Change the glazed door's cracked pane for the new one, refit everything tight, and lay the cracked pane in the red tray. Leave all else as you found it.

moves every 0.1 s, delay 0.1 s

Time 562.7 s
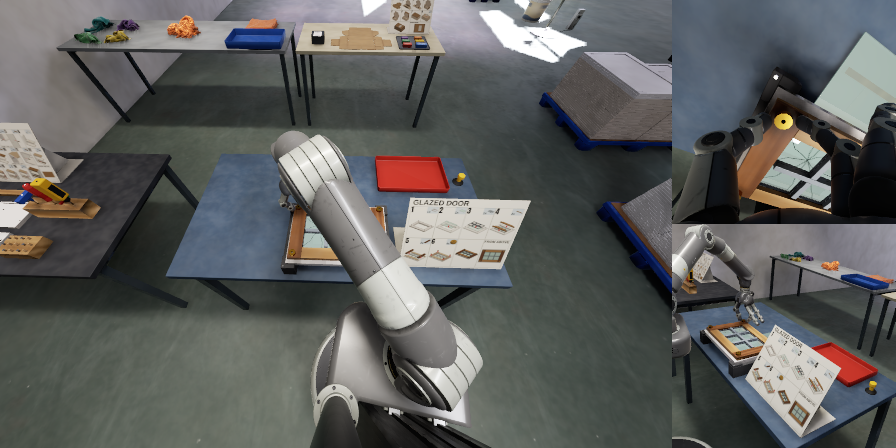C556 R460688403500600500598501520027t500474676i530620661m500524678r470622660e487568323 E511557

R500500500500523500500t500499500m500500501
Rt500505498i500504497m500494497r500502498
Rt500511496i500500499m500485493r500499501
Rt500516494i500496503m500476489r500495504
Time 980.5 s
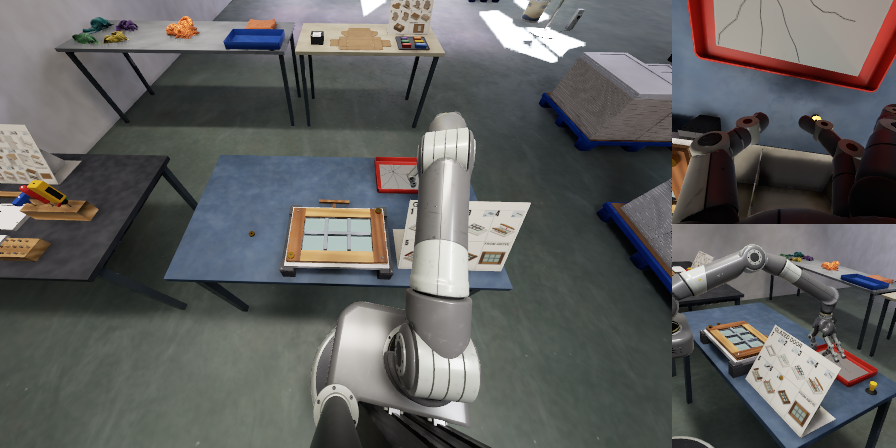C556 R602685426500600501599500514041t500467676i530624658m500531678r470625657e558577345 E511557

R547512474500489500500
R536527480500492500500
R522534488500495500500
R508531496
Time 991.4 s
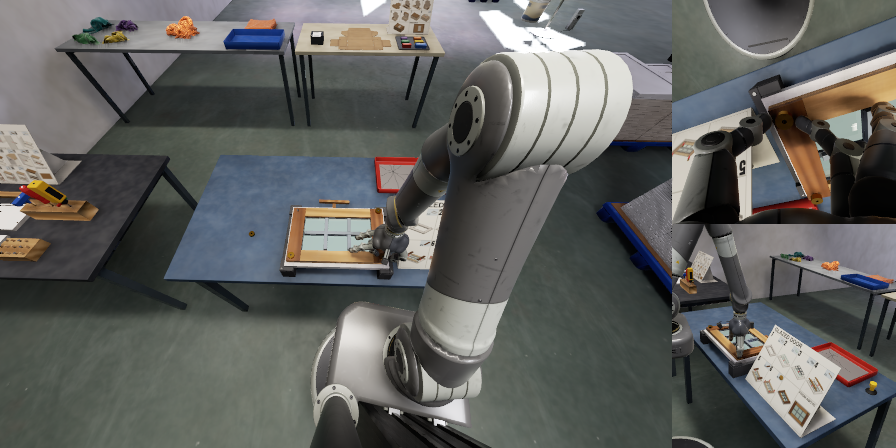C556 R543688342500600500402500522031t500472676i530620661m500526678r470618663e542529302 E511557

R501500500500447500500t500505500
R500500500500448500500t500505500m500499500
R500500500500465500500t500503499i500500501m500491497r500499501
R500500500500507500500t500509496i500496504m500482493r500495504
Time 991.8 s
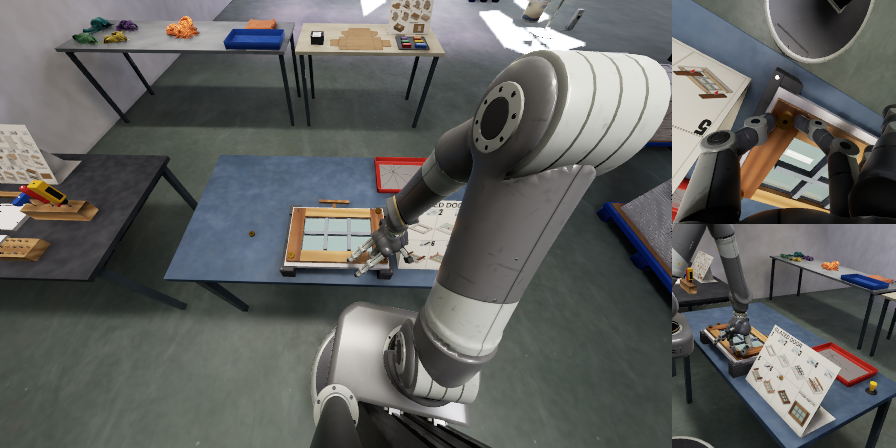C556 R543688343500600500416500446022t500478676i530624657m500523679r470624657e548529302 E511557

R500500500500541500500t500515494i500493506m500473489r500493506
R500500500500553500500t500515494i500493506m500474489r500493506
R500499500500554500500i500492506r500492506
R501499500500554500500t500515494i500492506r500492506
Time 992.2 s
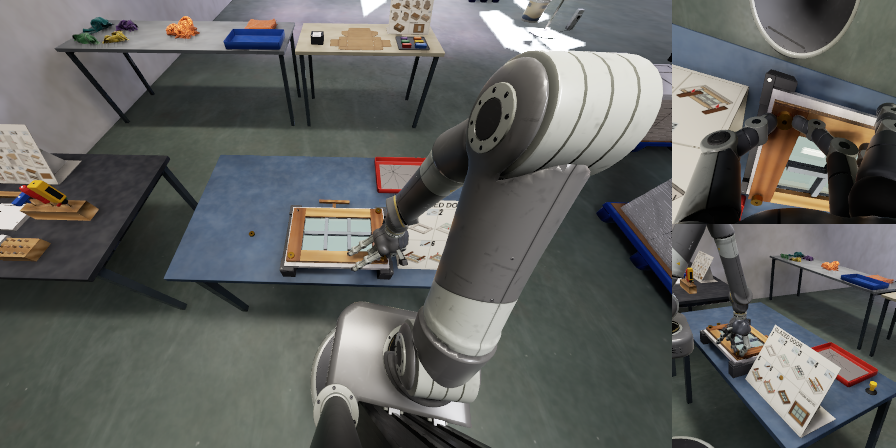C556 R543688342500600500400500502018t500479675i530618663m500520678r470618663e543529302 E511557

R500500500500553500500i500492506r500492506e482500500
R500499500500553500500i500492505r500492505
R500499501500553499500i500492505r500493504
R500500501500553499500i500492505r500496502
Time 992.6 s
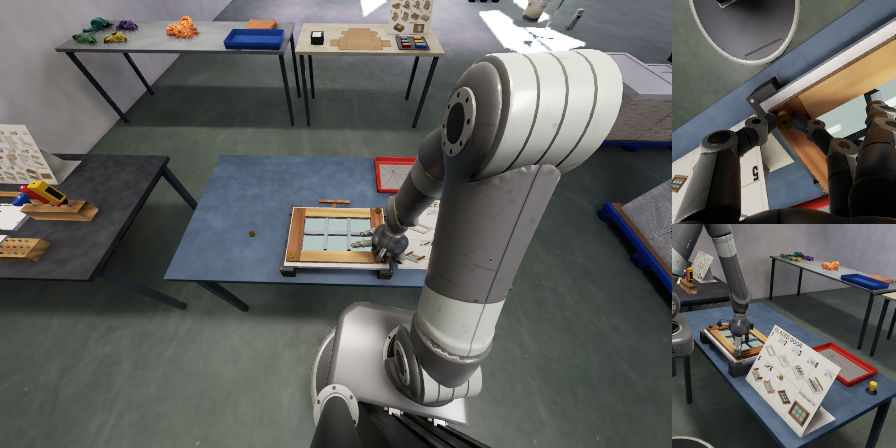C556 R543688342499600500435500576018t500479675i530608670m500520678r470607670e536529302 E511557

R500499501500553500500t500509497i500497502m500485495
R500499501500553500500t500502499i500503498m500498499r500503499
R500500501500535500500t500499500i500505497m500501500
R500500501500493500500t500498500m500503500
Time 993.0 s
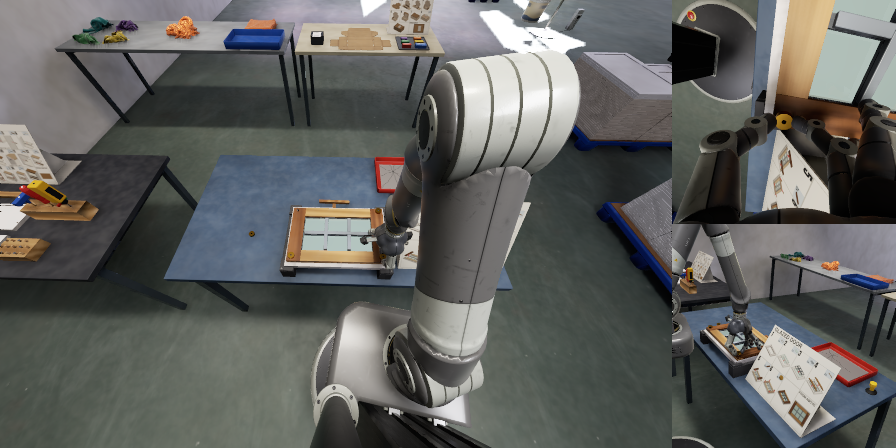C556 R543688342500600500509500600020t500477676i530605671m500520678r470608670e530530302 E511557

R501500501500459500500t500498500m500504500
R501500500500447500500t500497500m500504500
R500500500500445500500t500498499r500500499
R500500500500445500500i500502498r500503498
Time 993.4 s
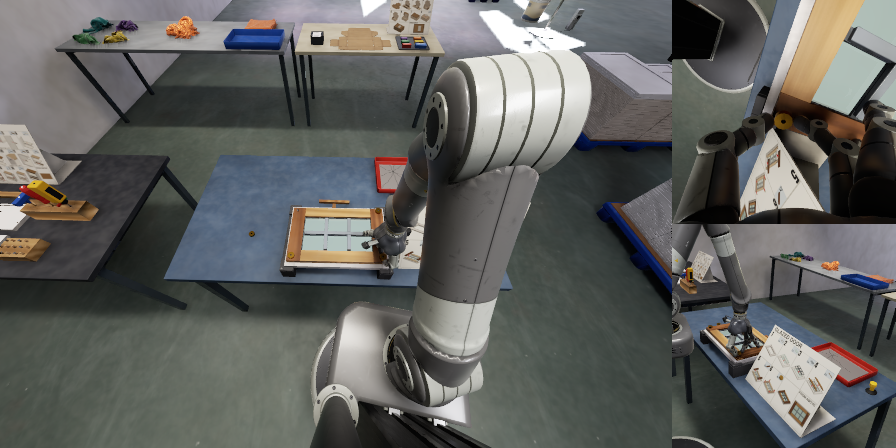C556 R543688342500600500452500588027t500474676i530608670m500525678r470608670e536529302 E511557

R500499500500446500500t500499500i500509494m500501500r500510493e513499500
R500499500500447501500i500512491
R500500499500447501500t500499501i500512491r500507495
R501501500500447500500t500499500r500510492
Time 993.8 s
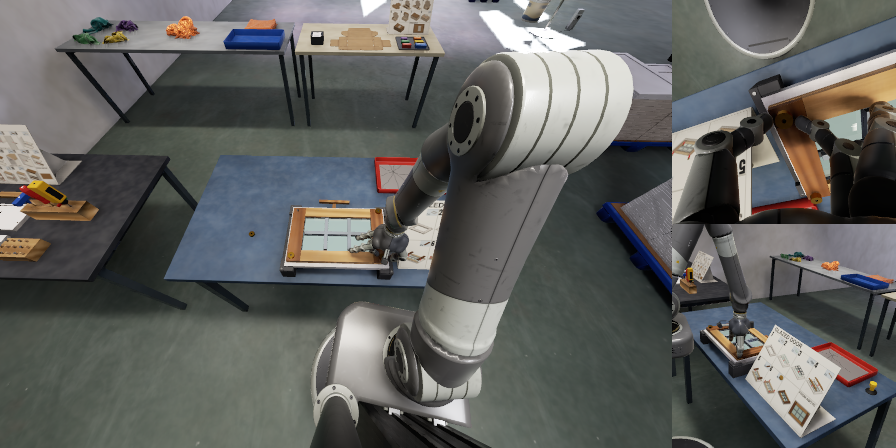C556 R543688343500600500402500522030t500473676i530618663m500526678r470614666e543529302 E511557

R500500500500447500500t500505500i500507494m500495500r500510492
R500500500500448500500i500504496
R501500500500457500500m500495500e509501499
R500500500500477500500t500505500m500499500
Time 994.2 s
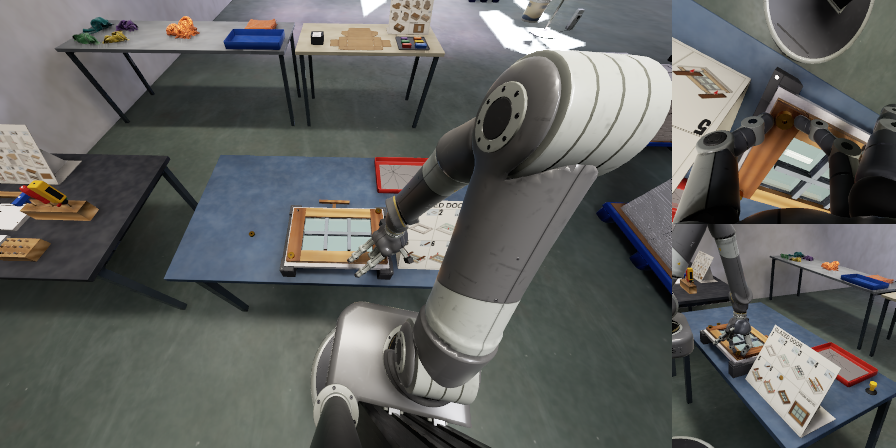C556 R543688342500600500417500444024t500476676i530624658m500523678r470624658e549530302 E511557

Rt500505500m500500499
Rt500503499i500500501m500493498r500499501
Rt500508497i500494505m500483494r500495505
R500500500500509500500t500513494i500493506m500475490r500493506
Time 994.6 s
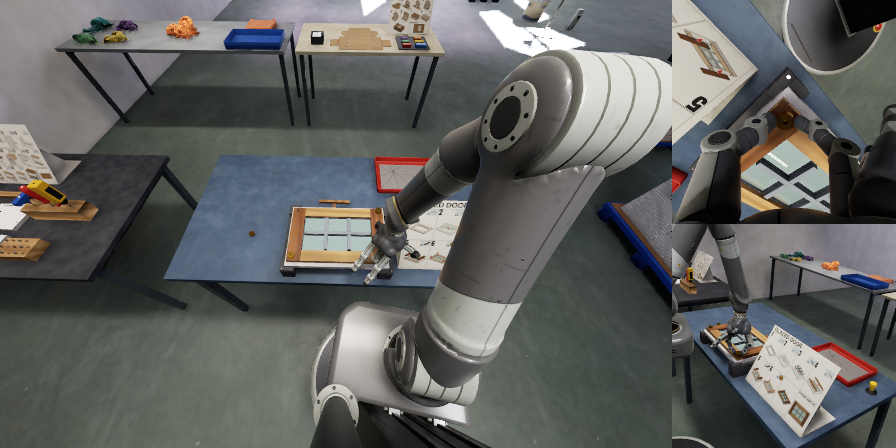C556 R543688343500600500424500435021t500479676i530625657m500522678r470624657e549529302 E511557

R500500500500530500500t500514494i500490508m500475490r500492506
R500500500500547500500t500515494i500494505m500474490r500491507
R500499500500553500500i500496503r500494504
R500499500500554500500i500498501m500475490r500497502
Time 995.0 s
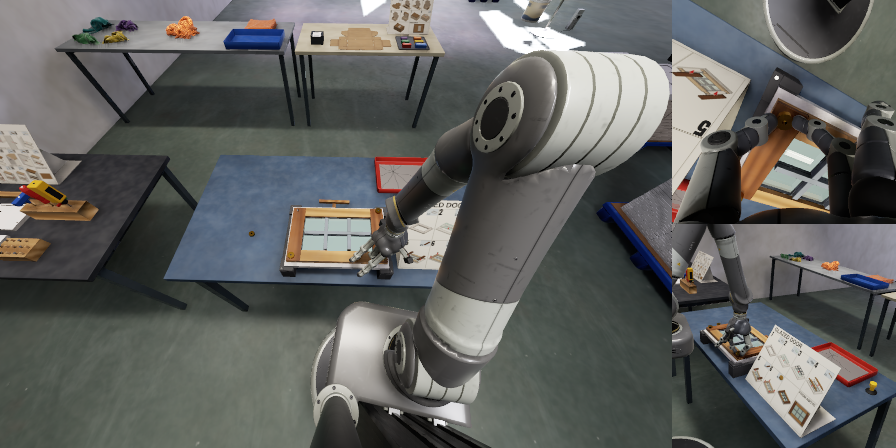C556 R543688342500600500402500481018t500479675i530611668m500520678r470611668e544529302 E511557

R500500500500553500500i500498501
R500500501500553500500i500498501r500502499
R500499501500553499500i500495503e481500500
R500499501500553499500
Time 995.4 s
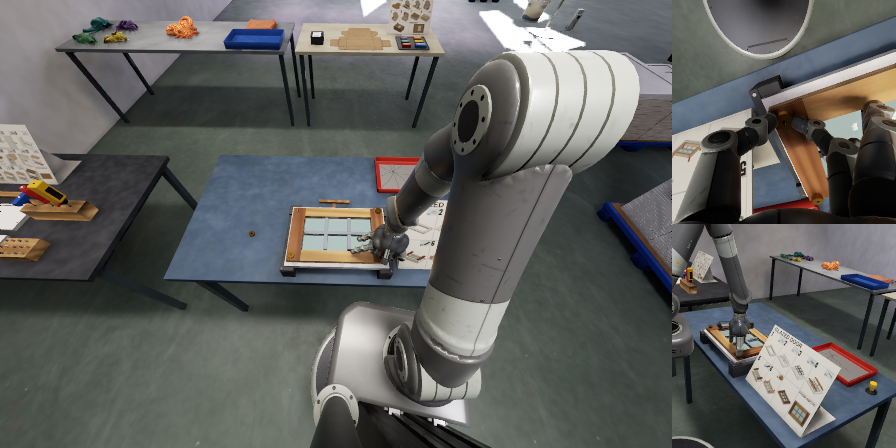C556 R543688342499600500420500561018t500479675i530608670m500520678r470607671e538529302 E511557

R500500501500553500500i500495503
R501500501500553500500t500510497i500498501m500485495
R501500501500553500500t500502499i500502499m500498499r500499500
R500499501500536500500t500499500m500501500
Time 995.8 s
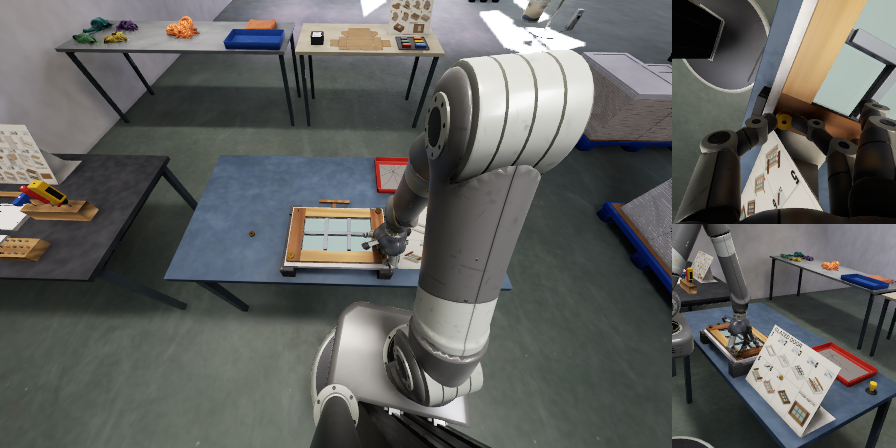C556 R543689342500600500492500600019t500478676i530603673m500520678r470608670e531530302 E511557

R500500501500493500500t500498500i500503498m500503500e498500500
R501500501500458500500t500498500m500504500r500499501
R501500500500447500500t500497499i500504497m500505500r500504498
R501500500500445500500t500497499i500511492r500510493
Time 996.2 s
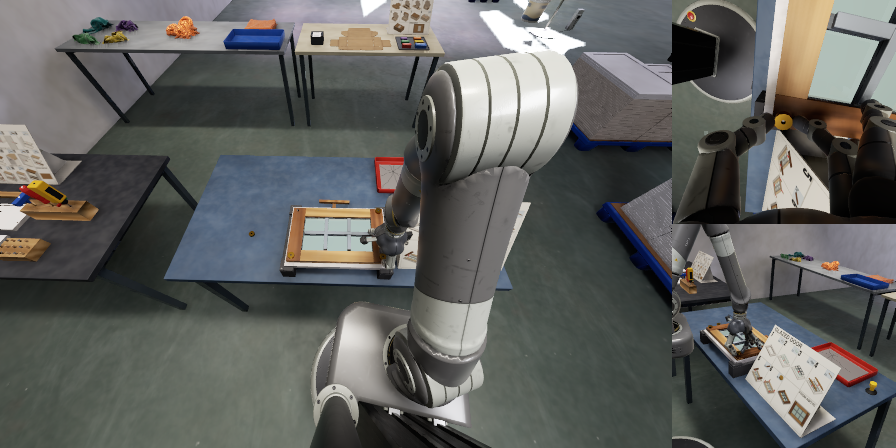C556 R543688343500600500472500596026t500474676i530607671m500523678r470607671e534530302 E511557

R500500500500446500500t500497500i500513490m500502500r500510492
R500500500500447500500t500498500i500512491r500510492
R500500500500447500500i500508493r500509492
R500500500500447500500t500504500i500506495m500495500r500511491
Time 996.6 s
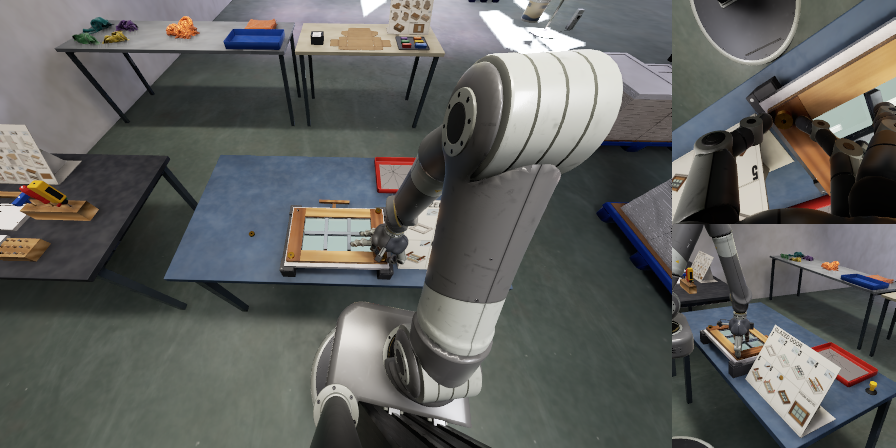C556 R543688343500600500409500542031t500472676i530620660m500526678r470616665e541529302 E511557

R500500500500447500500
R500500500500447501500t500504500m500495500
R501500499500447501500t500504500m500498500e513500499
R501500500500465500500t500504500m500499499
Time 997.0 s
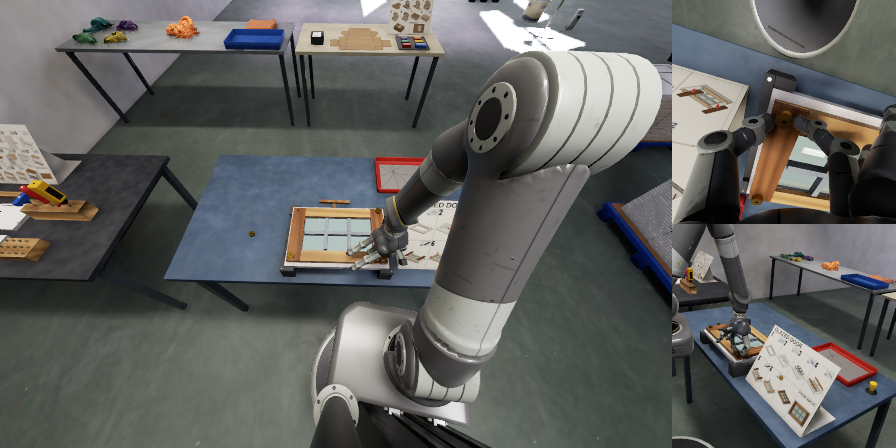C556 R543688343500600500408499461024t500476676i530625657m500523679r470624658e548529302 E511557

R500500500500507500500t500504500m500499499
R500500500500541500500t500501500m500496499
R500500500500553500500t500506498i500496504m500486496r500498502
R500500500500554500500t500512495i500493506m500477491r500494505
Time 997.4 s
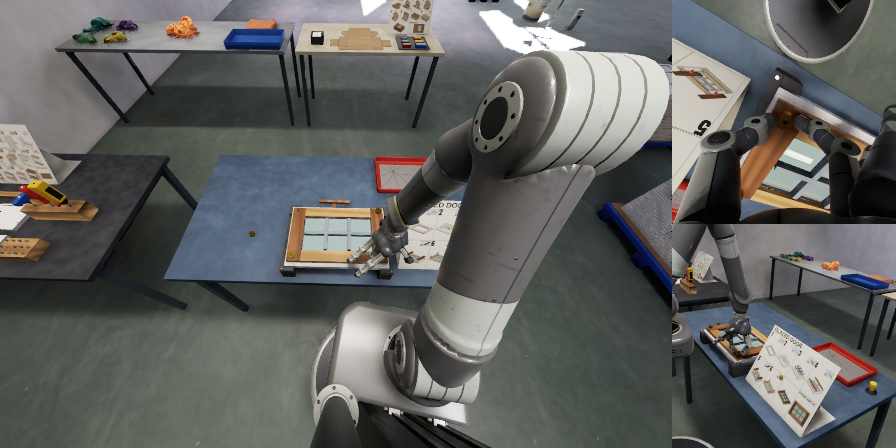C556 R543688342499600500402499481022t500478676i530625657m500523678r470624657e544529302 E511557

R500500500500554500500t500515493i500493506m500474489r500491508
R500499500500554500500t500515494i500492506r500491507
R500499500500553500500t500515494i500492506r500492506
R500499501499552500500i500492506r500492506
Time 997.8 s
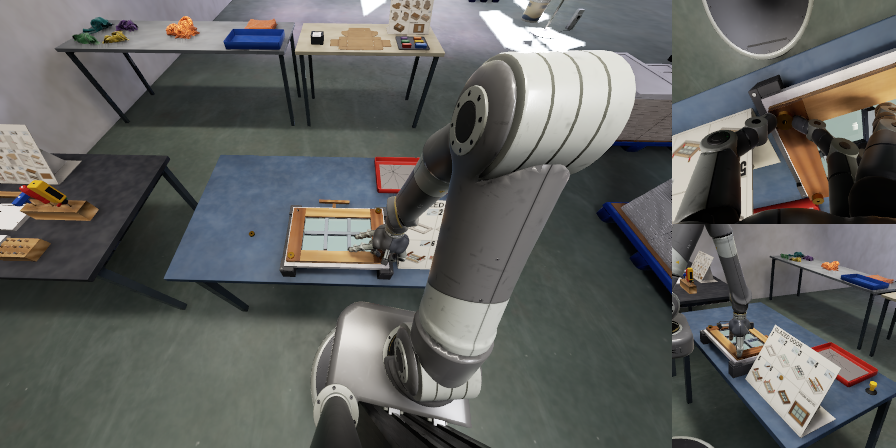C556 R543688342499600500421499561018t500479675i530616664m500520678r470615665e538529302 E511557

R500499501499553500500i500492505r500492505
R500499501500553499500t500509497i500497502m500485495r500497502
R500499501500553499500t500502499i500503498m500497499r500503498e480502499
R500499501500535500500t500499500i500506496m500501500r500506496
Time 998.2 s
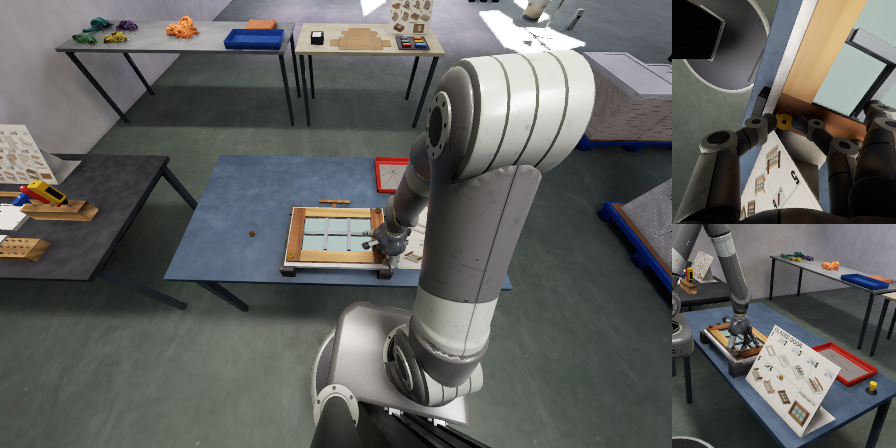C556 R543688342500600500492500600019t500478675i530609669m500520678r470608670e531530302 E511557

R500500501500493500500t500498500m500503500
R501500500500459500500t500498500m500504500
R501500500501447500500t500498500
R500500500500445500500t500498499
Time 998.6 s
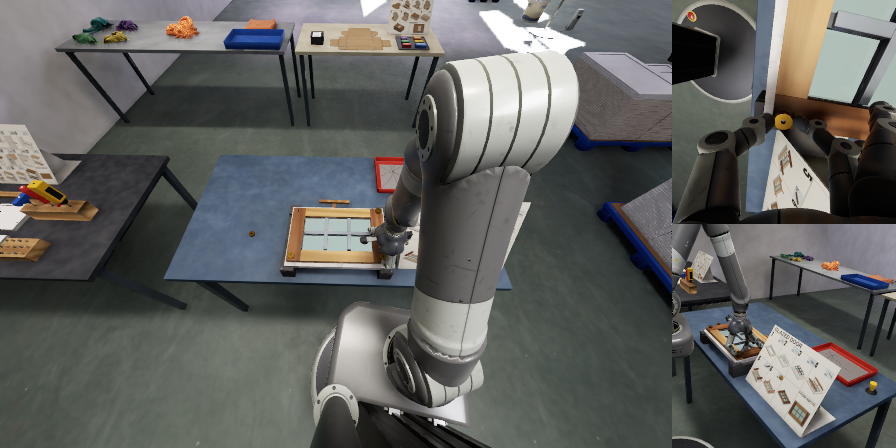C556 R543688342500600500472500596026t500475676i530614666m500524678r470613667e534529302 E511557

R500499500500446500500
R500500500500447500500t500499500i500504497m500501500r500505496
R500500500500447500500t500499500i500507494r500508494e512500501
R500500500500447500500t500499501i500508493m500501500r500509493
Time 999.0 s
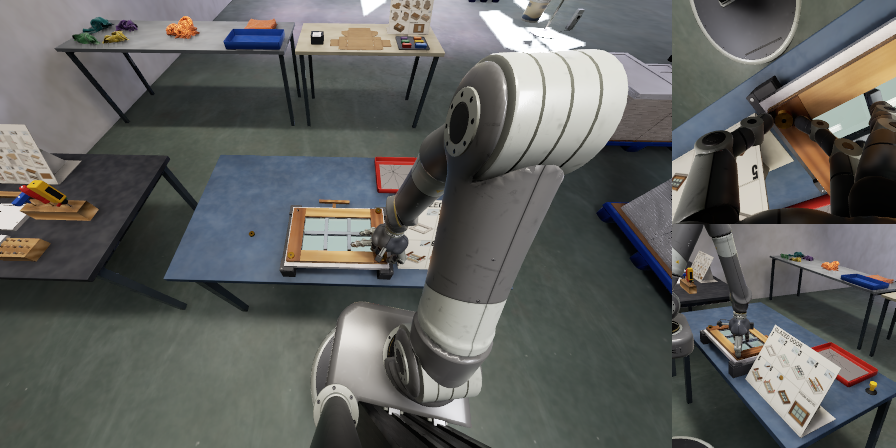C556 R543688343500600500409500542029t500473675i530616664m500525678r470615665e541529302 E511557

R500500500500447500500i500507495r500507494
R501500499500447501500t500504500i500505496m500495500r500505496
R500500499500448501500t500505500
R500500500500456500500t500505500m500495500
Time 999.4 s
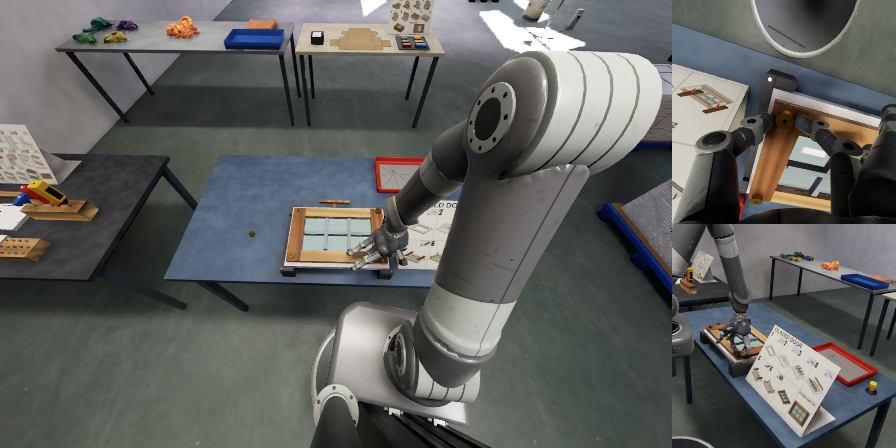C556 R543688342499600500408499461027t500474676i530624657m500524678r470623658e548529302 E511557

R500500501500477500500t500505500m500500499
Rt500505500m500501500
Rt500504498i500498502m500491497r500498501
Rt500509496i500493506m500480493r500495505
